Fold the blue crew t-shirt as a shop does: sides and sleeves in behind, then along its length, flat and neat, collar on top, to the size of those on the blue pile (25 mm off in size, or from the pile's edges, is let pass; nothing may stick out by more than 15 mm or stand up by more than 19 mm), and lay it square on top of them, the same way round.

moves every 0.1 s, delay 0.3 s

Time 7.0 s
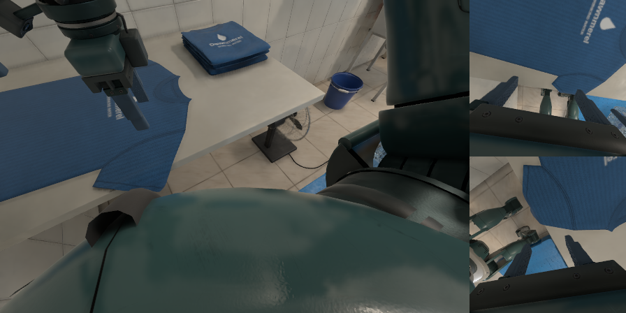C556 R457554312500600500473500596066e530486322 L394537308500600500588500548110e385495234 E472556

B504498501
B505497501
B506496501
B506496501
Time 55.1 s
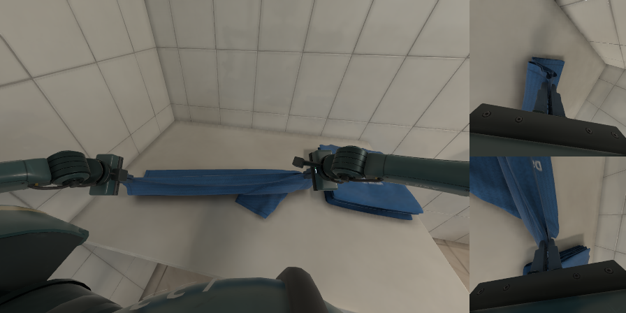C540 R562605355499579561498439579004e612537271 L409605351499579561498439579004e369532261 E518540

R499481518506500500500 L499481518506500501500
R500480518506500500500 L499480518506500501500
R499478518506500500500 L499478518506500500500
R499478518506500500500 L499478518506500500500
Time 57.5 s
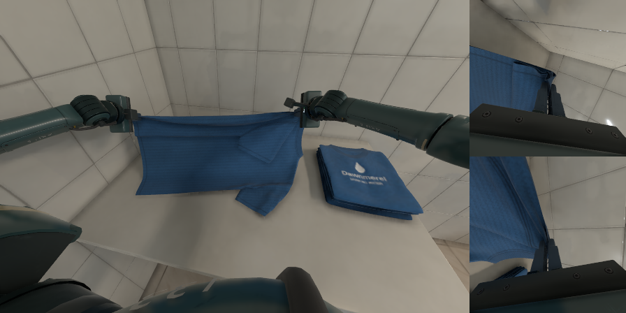C540 R560573404497550587498413550004e587536288 L407573398497550587498413550004e375543284 E518540

R500499511502500500500 L500499511
R500499509502500500500 L500499509502500500500
R500500505
R500500502
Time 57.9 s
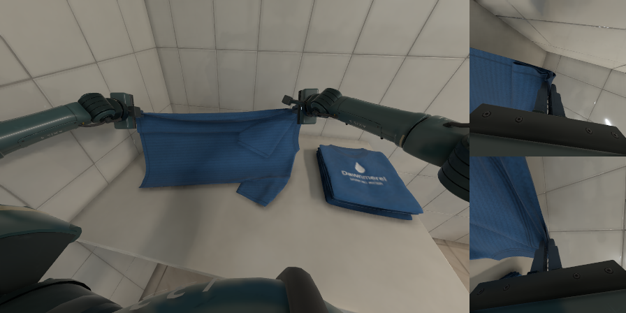C540 R560572410496548588498412548004e581539291 L407573404496548588498412548004e377545288 E518540

hold
hold
hold
hold
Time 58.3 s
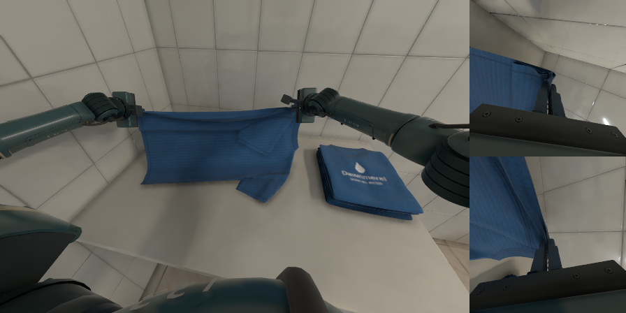C540 R560572412496547588498412547004e579539291 L407572406496547588498412547004e378545289 E518540

hold
hold
hold
hold
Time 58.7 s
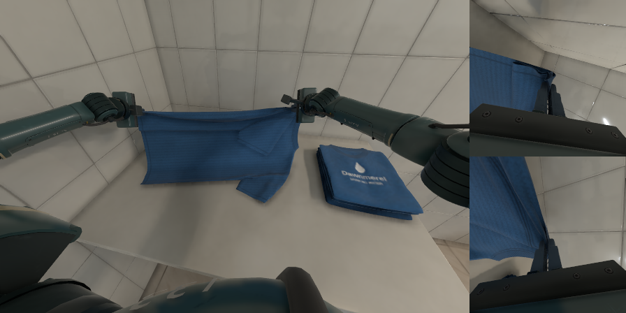C540 R560572412496547588498412547004e579539291 L407572406496547588498412547004e378545289 E518540

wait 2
R500498497 L499500497500500500500
R500497494 L498499493499500500500
R500497491499499500500 L499499491
R500497490 L499499490499499500500
R501498489499500500500 L500501489498499499500
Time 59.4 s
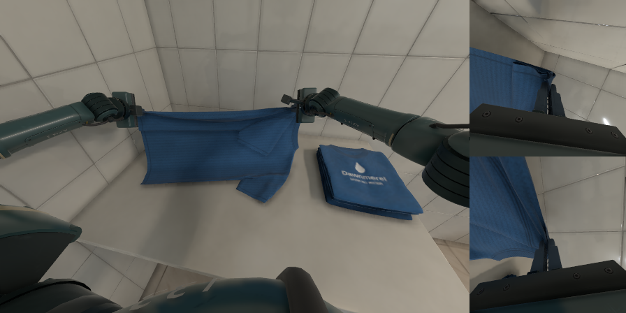C540 R560572411496547588498412547004e581538291 L407572405496547588498412547004e377544288 E518540

R501499488498500500500e512491494 L500501488498500499500
R501500487498500500500 L500502487498500500500
R500499486498500500500 L500502486498500500500
R501502486498500500500 L501502486498500500500
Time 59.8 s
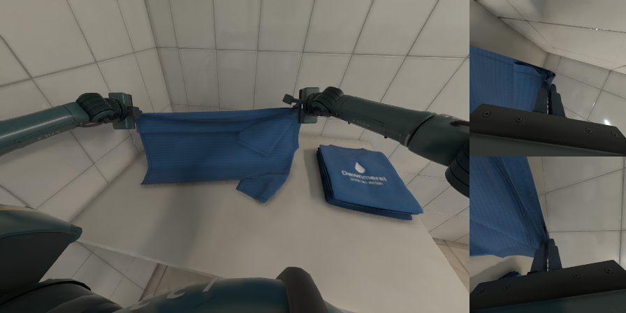C540 R560571407496549587498413549004e587535288 L407572400496550587497413550004e375543285 E518540

R502502485498500500500 L501502485498500500500
R501503485498500500500 L500503485498500500500
R501504484497500499500 L500503484497500500500
R501506484497500500500 L500505483497500500500
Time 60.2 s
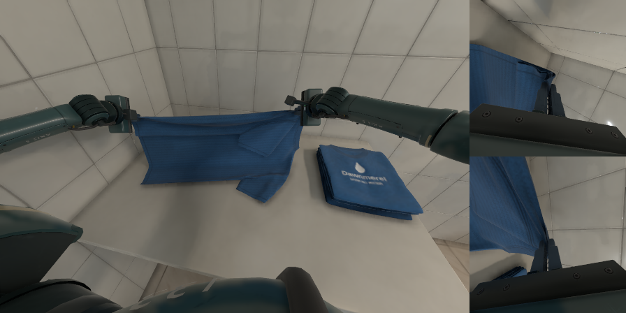C540 R560572401496552585498414552004e592533285 L407574394496552585498415552004e374541281 E518540

R501507484497500500500 L501507484497500500500
R501509483497500500500 L500509484497500500500
R501511483497500500500 L500511483497500500500
R500512483496500500500 L500512483497500500500
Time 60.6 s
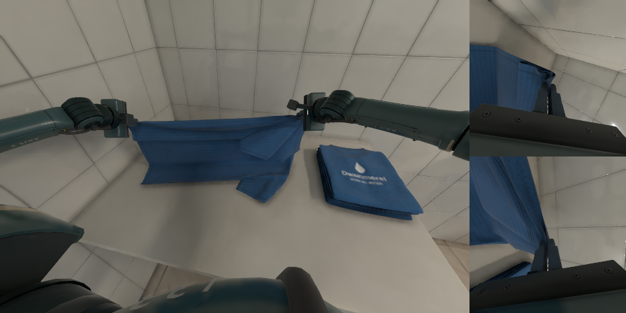C540 R560574394496555583498417555004e597532282 L407576387496556583497417556004e372539276 E518540

R501513483496500499500 L501512483496500500500e497499492
R501513483496500500500 L501513483496500500500e498500492
R501513483496500500500 L501513483497500500500
R501514483496500500500 L500514482496500500500
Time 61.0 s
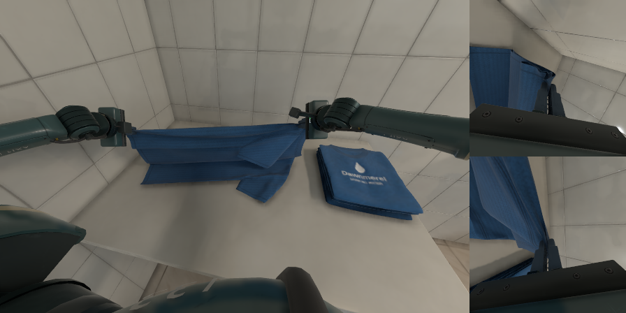C540 R561579386496560580497420560004e602532279 L407581380496560580498420560004e371537272 E518540

R501515483497500500500 L500514482496500500500
R501515482497500500500e506499495 L500514483496500499500
R501515482496500500500e506500495 L501515483496500499500
R501515483496500499500e506503495 L501516483496500500500
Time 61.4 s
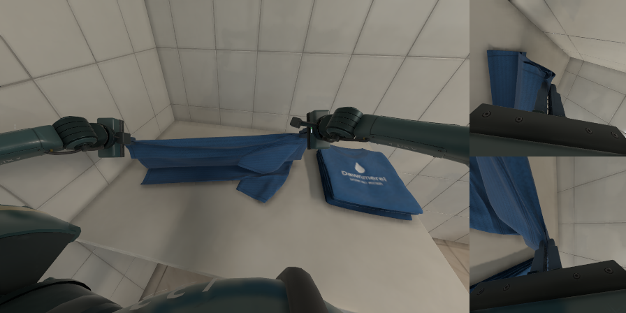C540 R561585379496564577497423564004e605534276 L408587372497564576497423564004e370536267 E518540

R501517483496500499500e505504496 L501516483496500500500
R501517483496500500500 L500516483496500500500
R501516483496500500500 L500516483496500500500
R501517483495500500500 L500517484496500500500
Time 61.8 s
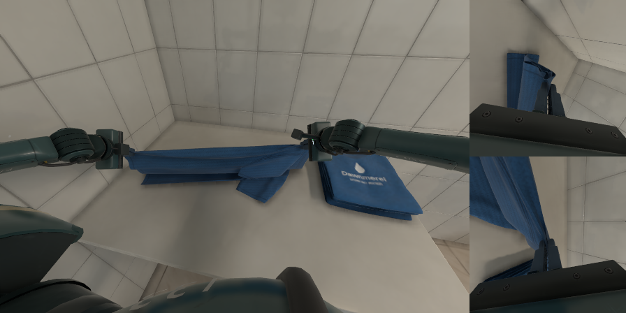C540 R561592371497568573497427568004e608535274 L408593364497569573497427568004e370535264 E518540

R501518484495500500500 L501516485495500500500
R501518484496500500500 L501516484495500500500
R501517484496500500500 L500516484496500500500
R501517485495500499500 L500516485496500500500
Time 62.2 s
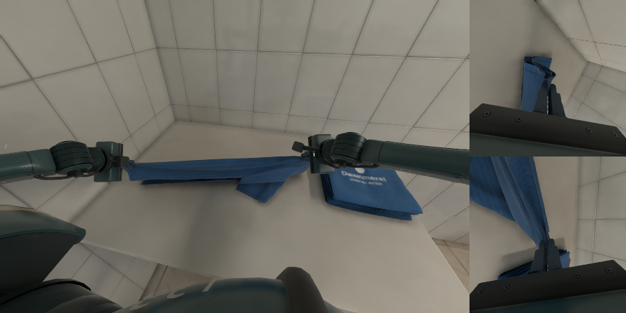C540 R562599363497573569497431572004e610537272 L409601357497573569497431573004e369534263 E518540

R500517485495500499500 L500517486495499500500
R501518486496500500500 L500518486495499500500
R501518487496500500500 L501517487495500500500
R501517487495501500500e500502500 L501516488495500500500
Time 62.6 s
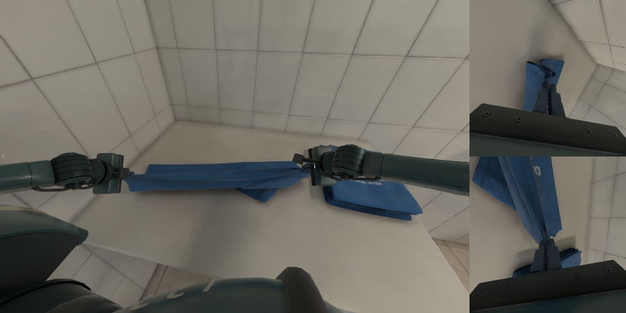C540 R562607357497577564496436577004e612539271 L409608351497577564497436577004e369533262 E518540

R501517487495501500500e499501501 L500516488495500500500
R500516488495500500500 L500515488496500500500
R500516488495500500500 L500515488496500500500
R501514488496500499500 L500514488496500500500
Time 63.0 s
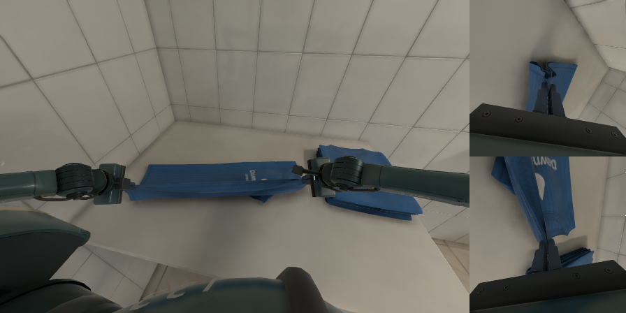C540 R562615351497581559497441581004e613541270 L409615345497581558496442581004e369533263 E518540

R501514488496500499500 L500514488496500500500
R501513489496500500500 L501513488496500499500
R501512489497500500500 L501511489496500499500
R500511489497500500500 L500510489497500500500
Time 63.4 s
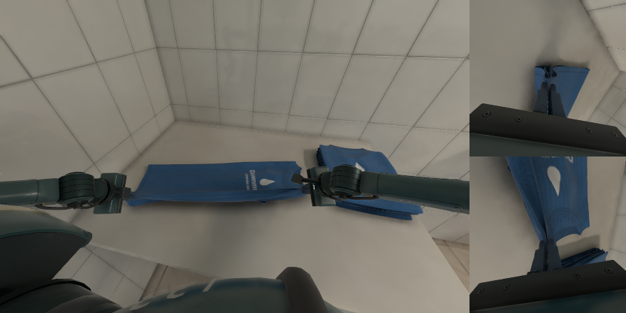C540 R563621345498584554496446584004e613543270 L409622340497584554496446584004e370533264 E518540

R500510490497500500500 L500510489497500500500
R500509490497500500500 L500509490497500500500
R501508491 L500508491497500500500
R501508492498500500500 L501507491
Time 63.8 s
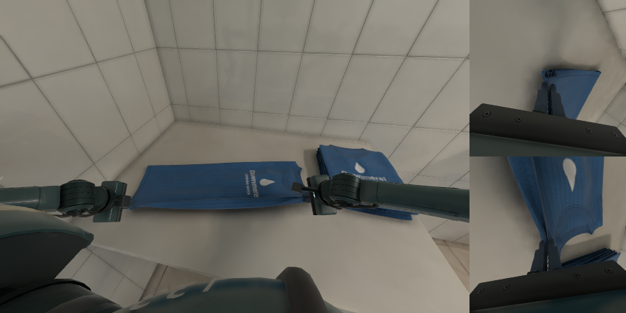C540 R563626341498587550496450587004e613545269 L409626335498587550496450587004e370533264 E518540

R501507492498500500500 L501506492498500500500
R500506493498500500500 L500505493498500500500
R500505494 L500505494498500500500
L500503496
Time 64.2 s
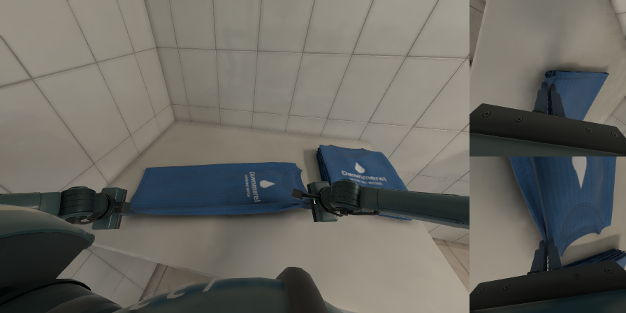C540 R563630337498588547496453588004e614547268 L410630331498588547496453588004e370534265 E518540

hold
hold
hold
R500500500499500500510 L499500500500500500510
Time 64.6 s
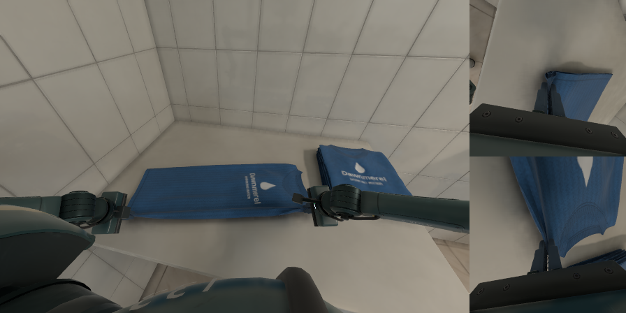C540 R563632335498589546496454589004e614547267 L410631329498589545496455589004e370534265 E518540

R500500500500500500508 L499500500500500500508
R500500500500500500510 L500500500500500500511
hold
hold
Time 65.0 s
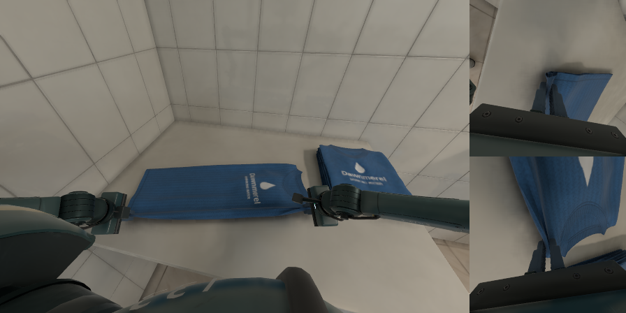C540 R563632335498589546496454589012e614547268 L410631329498589545496455589012e370534265 E518540

hold
R500500500500500500508 L500500500500500500508
hold
R499499499500500500506 L501500500500500500506
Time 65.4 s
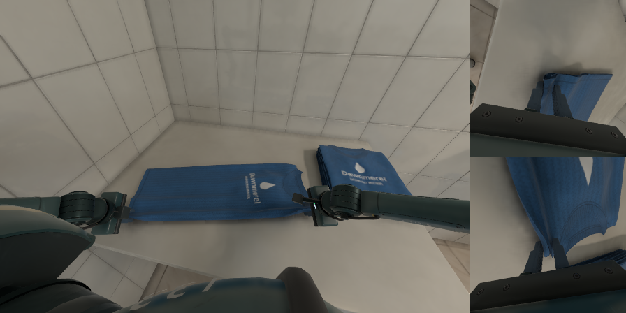C540 R563632335498589545496454589020e614547268 L410631329499589545496455589020e370534265 E518540

L501499500
R500499499500500500504 L501498499500500500504
R500499499
R499498499 L501499499
